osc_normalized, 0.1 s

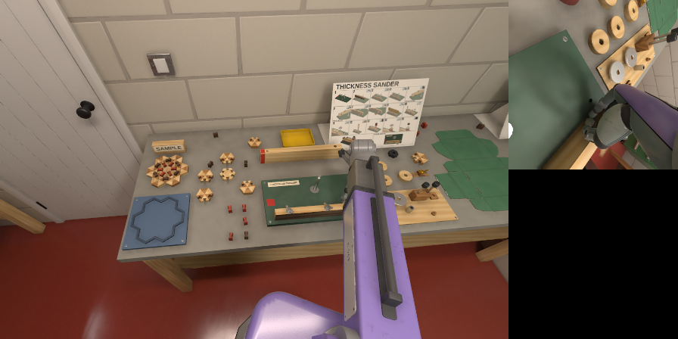R 553 10 49, -56 27 -78, 31 -81 -50, 3, tips 15 32 122, 16 64 122, 7 36 87, -8 30 77, -18 32 70. Base. Camera 26 196 829, 57 20 -80, 33 -94 0

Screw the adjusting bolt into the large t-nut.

[0.000, 0.000, 0.000, -0.007, 0.000, 0.002, 0.98, 0.000, 0.000, 0.000, -0.006, 0.014, 0.002, 0.000, 0.000, 0.000, 0.000, 0.000, 0.000, 0.000, 0.000, 0.000, 0.000, 0.000, 0.000]
